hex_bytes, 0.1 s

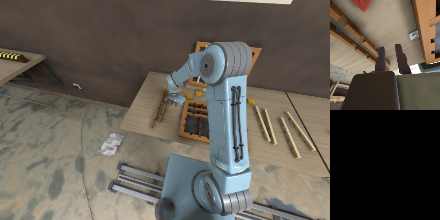R 53 584 479, 0 100 0, 82 0 -57, 21. Base. Camera 656, 0 81 59, 100 0 0

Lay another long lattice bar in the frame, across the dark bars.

7C77338147FF81B726B52800800800
